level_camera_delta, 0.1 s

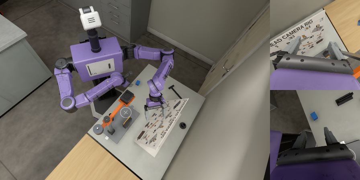R 4 1016 617, 41 83 38, 66 3 -75, 60. L 166 824 273, 11 84 -52, -98 1 -20, 94. Base. Camera 1166, 5 88 47, 100 -5 0

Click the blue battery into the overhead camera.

R533534522500478498500 L500500500 B500500500
